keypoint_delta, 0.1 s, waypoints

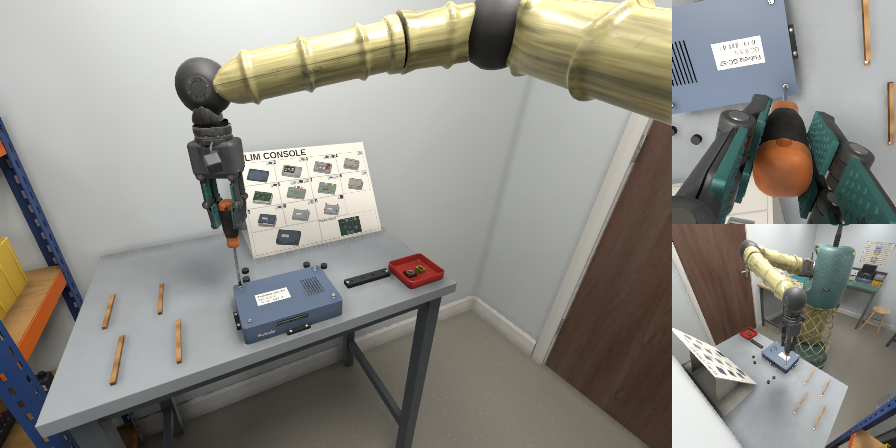R -209 255 552, 2 100 2, -100 2 4, 30. Base. Camera 472, 0 44 90, 100 -1 0

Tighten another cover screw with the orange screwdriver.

R500504502491501486511500508 B500500500
